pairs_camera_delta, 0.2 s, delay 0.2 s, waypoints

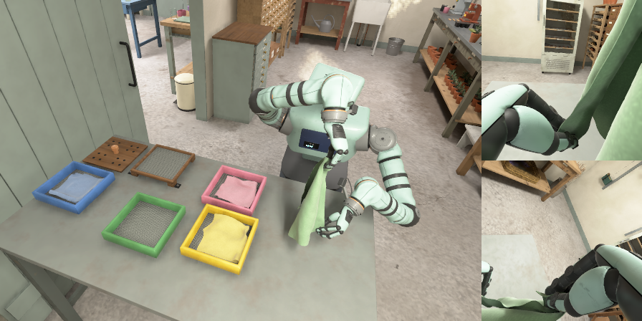R 241 12 764, -19 77 60, 14 63 -76, 0, tips 11 33 105, 19 40 105, 3 39 106. L 252 221 900, -80 41 44, 10 -63 77, 0, tips 12 -32 105, 16 -41 105, 2 -42 106. Base. Camera 858, 4 -77 -63

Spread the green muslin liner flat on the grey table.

R: position x=+1 y=+0 z=+0 grip=+1 thumb thumb_x=+2 thumb_y=+16 thumb_z=-6 index index_x=-2 index_y=-8 index_z=-4 middle middle_x=+1 middle_y=-5 middle_z=-3 | L: position x=+28 y=+0 z=-15 rotation rx=+0.0 ry=+2.6 rz=+1.4 thumb thumb_x=+2 thumb_y=-18 thumb_z=-7 index index_x=+1 index_y=+12 index_z=-4 middle middle_x=+1 middle_y=+6 middle_z=-3 | base forward=+0 left=+1 turn_left=+0.0
